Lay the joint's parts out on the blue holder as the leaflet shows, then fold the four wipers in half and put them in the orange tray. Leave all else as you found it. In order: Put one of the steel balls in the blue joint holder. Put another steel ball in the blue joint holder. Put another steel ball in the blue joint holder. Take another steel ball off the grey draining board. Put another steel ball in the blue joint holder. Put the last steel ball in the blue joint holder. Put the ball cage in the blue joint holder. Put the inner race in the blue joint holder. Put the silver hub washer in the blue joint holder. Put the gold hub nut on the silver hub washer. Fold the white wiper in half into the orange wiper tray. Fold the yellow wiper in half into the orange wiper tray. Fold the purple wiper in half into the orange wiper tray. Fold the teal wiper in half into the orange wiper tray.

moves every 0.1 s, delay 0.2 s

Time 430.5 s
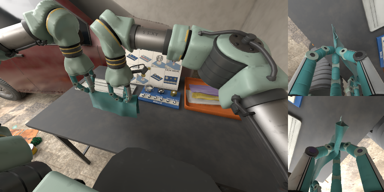C542 R481572332501600504473504404005t500491647i509507647m491507647e546521303 L445568342501600503527497596005t500508647i509494648m491494647e384527308 E518542

hold
B500497500
B501488500
B501474500
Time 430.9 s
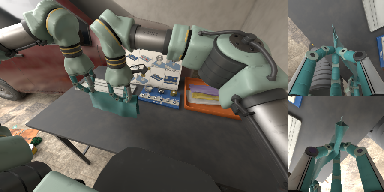C542 R482572332501600504473504404005t500491647i509507647m491507647e546521303 L445568342501600503527497596005t500508647i509494648m491494647e384527308 E518542

R505498497500500501500 B502460500
B503449499
B503441499
R501499499 B503438499
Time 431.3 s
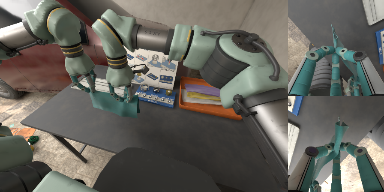C542 R480574330501600504474504403005t500491647i509507647m491507647e546522302 L443570340502600503526497597005t500508647i509494648m491494647e384528306 E518542

B503440500
B503447500
B503456500
B502467499
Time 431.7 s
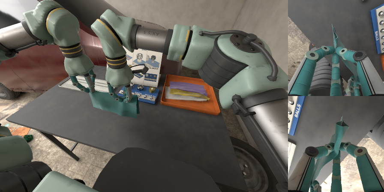C542 R483578329500600504474504404005t500491647i509507647m491507647e544527302 L446574339501600503526497596005t500508647i509494648m491494647e382533306 E518542

B501481499
hold
hold
hold
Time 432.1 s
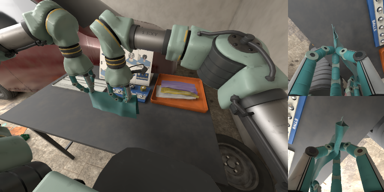C542 R479578328500600504475504403005t500491647i509507647m491507647e542527301 L442574338501600503525497597005t500508647i509494648m491494647e381533303 E518542

hold
hold
hold
hold
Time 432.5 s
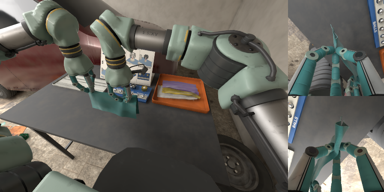C542 R479575331501600503474504404005t500491647i509507647m491507647e544523303 L442571342501600503526497596005t500508647i509494648m491494647e382530307 E518542

hold
hold
hold
hold
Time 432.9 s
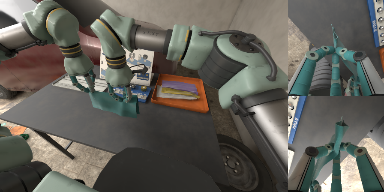C542 R478575332501600503474504404005t500491647i509507647m491507647e543523303 L441570342501600503526497596005t500508647i509494648m491494647e381530308 E518542

hold
hold
hold
hold
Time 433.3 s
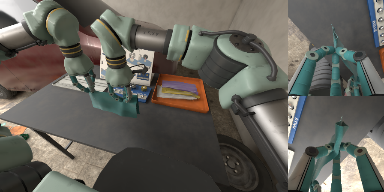C542 R478574332501600504474504404005t500491647i509507647m491507647e543523303 L442570342501600503526497596005t500508647i509494648m491494647e381529308 E518542

R504498499 L504498499
R508497500501500500500 L508497500501500500500
R515496502502500500500 L515496502502500500500
R520495503503500499500 L520495503503500499500
R526494504504500499500 L526495504504500499500
R530494505504500499500 L530494505504500499500
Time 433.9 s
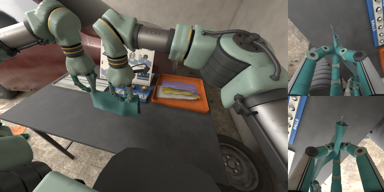C542 R480574332501600504474504404005t500491647i509507647m491507647e545523303 L444570342501600504526496596005t500508647i509494648m491494647e383529309 E518542

R536493507505500499500 L536492506505500499500
R541492508506500498500 L540491507506500498500
R544491508506500498500 L544490508507500498500
R545491508506500498500 L545491509507500498500
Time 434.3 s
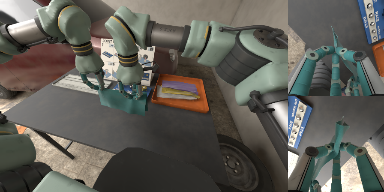C542 R490573334502600509474509404005t500491647i509507647m491507647e554521303 L453569344502600508526491596005t500508647i509494648m491494647e389526314 E518542

R545491508506500498500 L546491509507500498500
R545491509506500498500 L546491509506500498500
R545491510506500498500 L545492509506500498500
R545492510506500498500 L545492510506500498500
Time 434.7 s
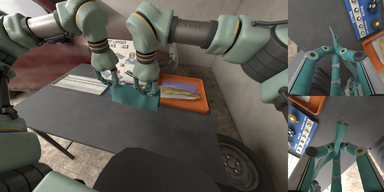C542 R504570338504599516474516405005t500491647i509507647m491507647e566518300 L467566348504599516526483595005t500508647i509494648m491494647e399522321 E518542

R545494511507500498500 L545494512507500498500
R545495513507500498500 L545495513507500498500
R545496514507500498500 L544496514507500498500
R544497515506500498500 L544497515507500498500
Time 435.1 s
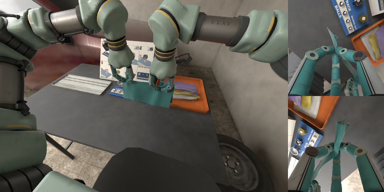C542 R517568341506597522474523406005t500491647i509507647m491507647e578516296 L480564351506597522526478594005t500508647i509494648m491494647e411519327 E518542

R544498516507500498500 L544498515507500498500
R544499516507500498500 L544499516507500498500
R544499516507500498500e529511490 L544499516507500498500
R544499516507500498500e527511490 L544499516507500498500
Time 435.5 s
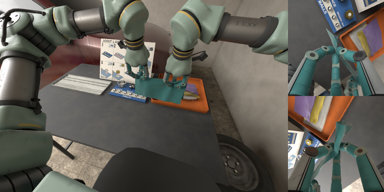C542 R534571345508595530476531408005t500491647i509507647m491507647e590520290 L497567354507595530524469592005t500508647i509494648m491494647e424521327 E518542

R543499516507500498500 L543499516507500498500
R542499517507500498500 L542499517507500498500
R541500518507500498500 L540499519507500498500
R538500521507500498500 L538500521507500498500
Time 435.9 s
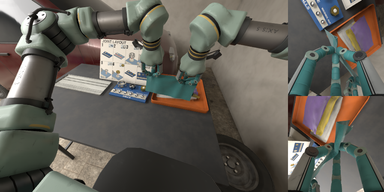C542 R547571350509593537477538410005t500491647i509507647m491507647e599523287 L510567359509593536523462590005t500508647i509494648m491494647e437521330 E518542

R535502525507500498500 L534501524508500498500
R530503528508500498500 L530502528509500497500
R525504533509500497500 L525504533510500497500
R520504536510500497500 L520505537510500497500
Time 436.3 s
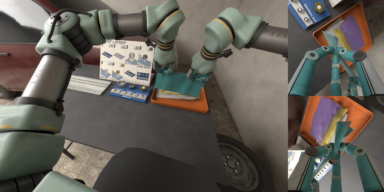C542 R560571357511589544478545414005t500491647i509507647m491507647e606526284 L523567367511590543522455587005t500508647i509494648m491494647e449522332 E518542

R517505539510500497500 L517505539510500497500
R515505539510500497500 L515506539510500497500
R513505537509500498500 L513505537509500497500
R512504533509500498500 L511505533508500498500
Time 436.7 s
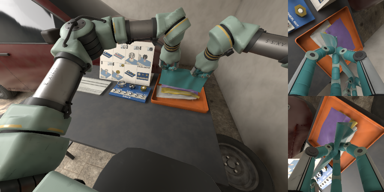C542 R569573369513584552479554418005t500491647i509507647m491507647e606531285 L532568378513584553521446582005t500508647i509494648m491494647e456526333 E518542

R510504528508500498500 L510503528507500498500
R508503523507500498500 L508503523507500498500
R506502518 L506502518
R504500513504500499500 L504501513504501499500
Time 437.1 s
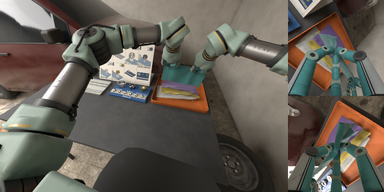C542 R573575381515578560481562424005t500491647i509507647m491507647e604536288 L536570391515578560519438576005t500508647i509494648m491494647e461530334 E518542

R502499507 L502500507
hold
R500499500
hold
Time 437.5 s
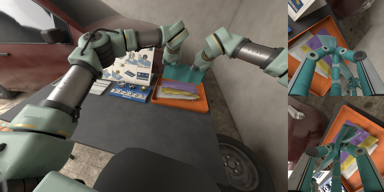C542 R576576388516574565482567428005t500491647i509507647m491507647e602538290 L539572398517575565519433572005t500508647i509494648m491494647e463533334 E518542

hold
hold
hold
L498499499
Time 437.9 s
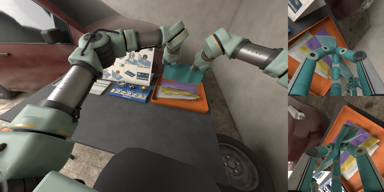C542 R576576389516574565482567428005t500491647i509507647m491507647e602538290 L539572398517574565519433572005t500508647i509494648m491494647e463533334 E518542

R498498499
hold
hold
R499499498
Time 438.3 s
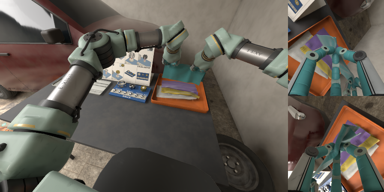C542 R576576389516574565482567428005t500491647i509507647m491507647e602538290 L539572398517574565519433572005t500508647i509494648m491494647e463533334 E518542

hold
L499498498
hold
hold
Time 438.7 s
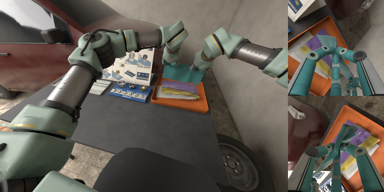C542 R575576389516574565482567428005t500491647i509507647m491507647e602538290 L539572398517574565519433572005t500508647i509494648m491494647e463533334 E518542

hold
hold
hold
hold
hold
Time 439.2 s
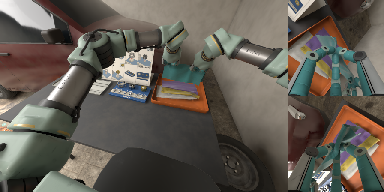C542 R575576389516574565482567428005t500491647i509507647m491507647e602538290 L539572398517574565519433572005t500508647i509494648m491494647e463533334 E518542

R499498499
L499499499
R500499501 L500500500501500500500
R500500503501500500500 L500500502
R501501506502500500500 L501501505502500499500
R502502509503500499500 L502502508503500499500
R504503512503500499500 L503504511504499499500
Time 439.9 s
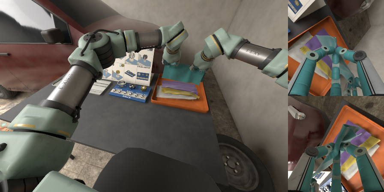C542 R576576389516574565482567428005t500491647i509507647m491507647e602538290 L539572399517574565519433571005t500508647i509494648m491494647e463533334 E518542

R504504514504500499500 L503504513505499499500
R505505516505501499500 L503505514505500499500
R504505517505501499500 L504505514505500498500
R504505517505500498500 L504506515506500498500
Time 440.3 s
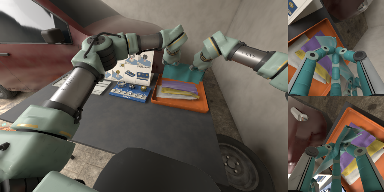C542 R577577394517571568482570431005t500491647i509507647m491507647e601541291 L540573403517571569518429569005t500508647i509494648m491494647e464535335 E518542

R504505517505500498500 L504506515506500498500
R505505517505500499500 L504506515506500499500
R505505517505500499500 L504506515505500499500
R505505517505500499500 L504507514505500499500
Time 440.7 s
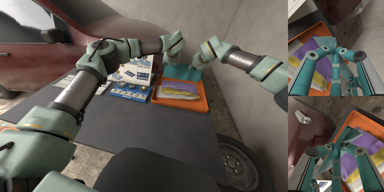C542 R579580400519567572483574435005t500491647i509507647m491507647e598544294 L541576408518566573516425564004t500508647i509494648m491494647e466539335 E518542

R504507516505500499500 L503509512505500498500
R503509514504500499500 L502511509
R502512511503500499500 L501514506503500499500
R502515508503500499500 L501516503
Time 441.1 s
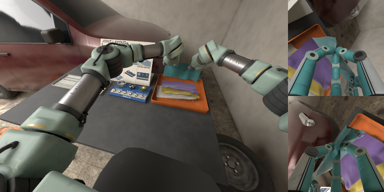C542 R580582406519563575484578439005t500491647i509507647m491507647e595548296 L543579413519562576515421560004t500508647i509494648m491494647e468543335 E518542

R502516506 L500516501e505510500
R501517502 L499516498e503507500
R499517498 L498515496e501504500
R498516493500500500500 L497513492499500500500
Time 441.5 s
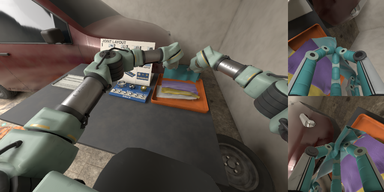C542 R581587410520561577484579441005t500491647i509507647m491507647e593552297 L543584415519560577515420558004t500508647i509494648m491494647e469547336 E518542

R497515489498500500500 L497512489498500500500
R497512487497500500500 L497510487497500501500
R497509487497500501500 L497508488497500501500
R497507488497500501500 L497506490497500501500
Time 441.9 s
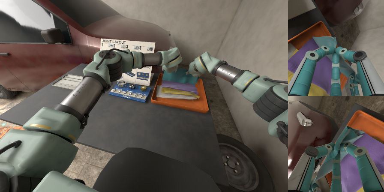C542 R581592409520561577485579441005t500491647i509507647m491507647e594556297 L543588413519561577515421559004t500508647i509494648m491494647e468547336 E518542

R497505491497500501500 L497504492
R497502494 L498502494498500500500
R498500496
hold
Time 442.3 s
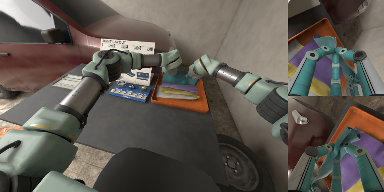C542 R580596405519564574484577438005t500491647i509507647m491507647e596556296 L542592410519564575516423562004t500508647i509494648m491494647e467547336 E518542

hold
hold
hold
hold
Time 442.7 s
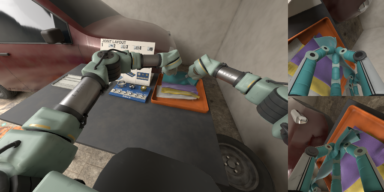C542 R579596404519565574484576437005t500491647i509507647m491507647e596556296 L542592409519564574515423562004t500508647i509494648m491494647e466547336 E518542

R500500500 L499501499
R501502502 L499503500
R501504502 L499505498499500501500
R500505500 L499505496
R498505496499500500500 L498505493498500501500
R498504492497500501500 L498505491497500501500
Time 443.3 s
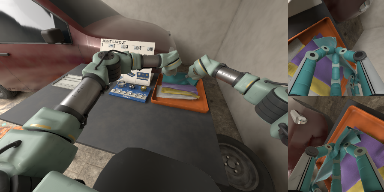C542 R580597405519565574484576437005t500491647i509507647m491507647e596557296 L542593410519565574516424563004t500508647i509494648m491494647e466548337 E518542

R497504490496500501500 L497504490496500501500
R497503489496500501500 L497504490496500501500
R497504489496500501500 L497504490496500501500
R497504489496500501500 L497504490496500501500
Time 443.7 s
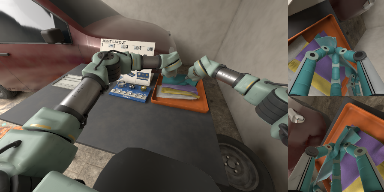C542 R579599403518567572483574435005t500491647i509507647m491507647e596557296 L541596407518567572517426565004t500508647i509494648m491494647e466548337 E518542

R497505489496500501500 L497505490496500501500
R497505489496500501500 L497505490496500501500
R498504490496500501500 L498504491
R498503492 L498503493497500501500
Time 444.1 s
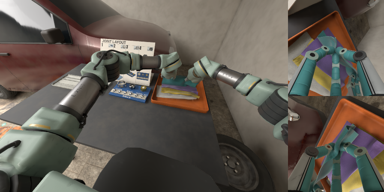C542 R579601401518570569482571432005t500491647i509507647m491507647e597557295 L540597404517570569517429568004t500508647i509494648m491494647e465548337 E518542

R498501494498500501500 L498501495
hold
R499499498
hold
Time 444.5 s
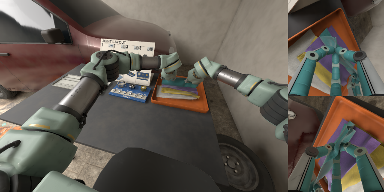C542 R578603398517573566482568429005t500491647i509507647m491507647e598557295 L540599402516573566518432571004t500508647i509494648m491494647e465548337 E518542

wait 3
R499499497499500500500 L499500497499500500500
R498500495498500500500 L499501495498501500500
R497501492496500500500 L498503492497501500500
R497502490495500501500 L497504490496500501500
R496503488495500501500 L497505489495500501500
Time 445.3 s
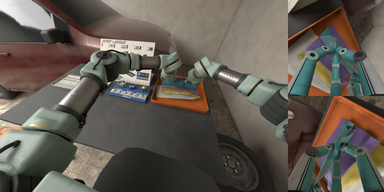C542 R578603397517574565481568429005t500491647i509507647m491507647e598556295 L540599401516574565518433572004t500508647i509494648m491494647e465548337 E518542

R497503488495500501500 L497505488495500501500
R497504488495500501500 L497505488495500501500
R497504488495500501500 L497506489495500501500
R497505488495500501500 L497506489495500501500
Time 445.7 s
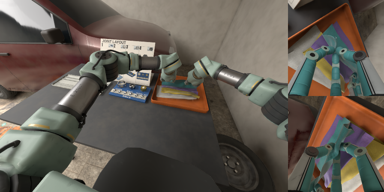C542 R577605394516577561481563425005t500491647i509507647m491507647e599556294 L539601398516577561519437575004t500508647i509494648m491494647e464548337 E518542

R497505489495500501500 L497507490495500501500
R497504490496500501500 L497505491496500501500
R498503492497500501500 L497504492497500501500
R499501494498500501500 L498502495498500501500
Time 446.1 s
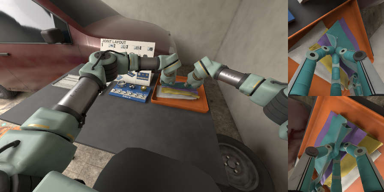C542 R576607391515581557480559422005t500491647i509507647m491507647e599555294 L538604395515581557520441578004t500508647i509494648m491494647e463548337 E518542

hold
R499499498
hold
hold
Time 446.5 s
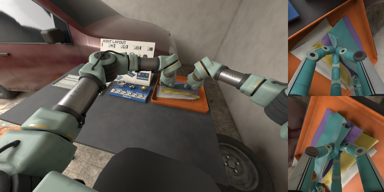C542 R576608389514583554480556420005t500491647i509507647m491507647e600555294 L538606393514583554521444580004t500508647i509494648m491494647e463548337 E518542

R499499498501500499500 L499500497502500499500
R498500497503500499500 L499501495503500499500
R498501495505500498500 L498503493506500498500
R498502494507500498500 L498503491507500498500
R498503493509500498500 L497504490509500498500
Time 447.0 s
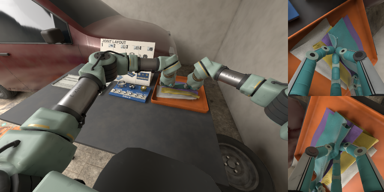C542 R575608388515582555480557420005t500491647i509507647m491507647e600555294 L538606393515582556520442579004t500508647i509494648m491494647e462549337 E518542

R498504493510500498500 L497505490509500498500
R498504493511500497500 L497506491510500498500
R497504493511499497500 L498506491510500497500
R498503494509499497500 L498505492509500497500e497503500
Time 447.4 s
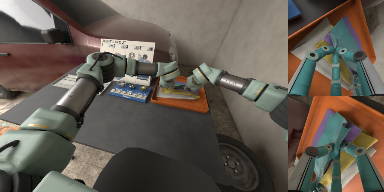C542 R575609387516576562481564426005t500491647i509507647m491507647e604558291 L537607390516576563519435574004t500508647i509494648m491494647e460550338 E518542

R498501495508500498500 L498504493507500497500e499499500
Le501499500
R499499498
L499499498501500500500
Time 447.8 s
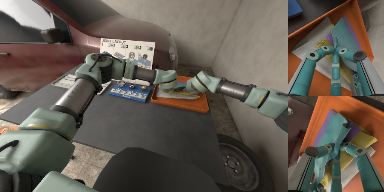C542 R574610386518569570484573433005t500491647i509507647m491507647e607560289 L537609388518569570517427566004t500508647i509494648m491494647e458550338 E518542

hold
R499498499
hold
hold
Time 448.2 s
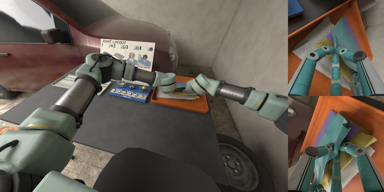C542 R574611385519567572484574435005t500491647i509507647m491507647e607562289 L536610388519567572516426565004t500508647i509494648m491494647e458550338 E518542

hold
hold
R500497499
hold
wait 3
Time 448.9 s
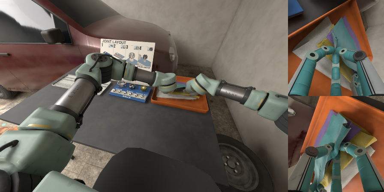C542 R574611385519567572484574435005t500491647i509507647m491507647e607561289 L536610388519567572517426565004t500508647i509494648m491494647e458550338 E518542

R499499499t500491498i501499500m499499500
hold
Rt500488500
Rt500483502
Rt500482502
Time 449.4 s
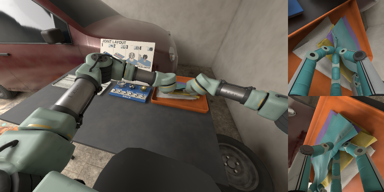C542 R574611385519567572484574435010t500484645i510506647m490506647e607561289 L536610388519567572517426565004t500508647i509494648m491494647e458550338 E518542

Rt500482501m500500499
Rt500482500
Rt500486500
Rt500491499
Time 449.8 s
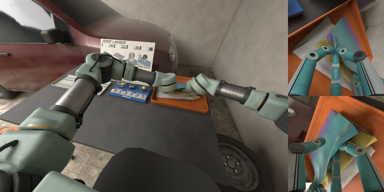C542 R574611385519567572484574435022t500465647i510506647m490506647e607561289 L536610388519567572517426565004t500508647i509494648m491494647e458550338 E518542

hold
hold
hold
Lt500509498i501501499m499500499
hold
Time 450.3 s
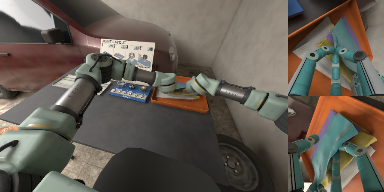C542 R574611385519567572484574435032t500451646i510506647m490506646e607561289 L536610388519567572517426565004t500508647i509494648m491494647e458550338 E518542

Lt500511499
Lt500516502
Lt500518502
Lt500519502
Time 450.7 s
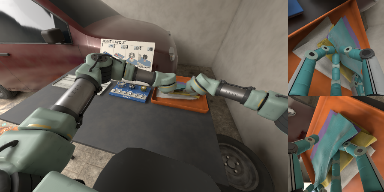C542 R574611385519567572484574435032t500451646i510506647m490506646e607561289 L536610388519567572517426565012t500518645i510495647m490494646e458550338 E518542

Lt500519500
Lt500515500
hold
hold
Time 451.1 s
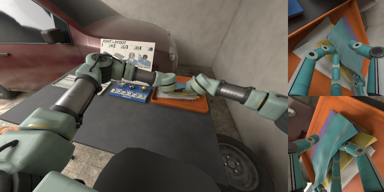C542 R574611385519567572484574435032t500451646i510506647m490506646e607561289 L536610388519567572517426565026t500539647i510495647m490494646e458550338 E518542

Lt500502500
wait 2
R499498496 L499498497
R498497493499500501500 L498497494499500501500e502493499
R497495489497499501500 L497496490497500501500e503490499
R496494487496499501500 L496494487496500501500e503484498
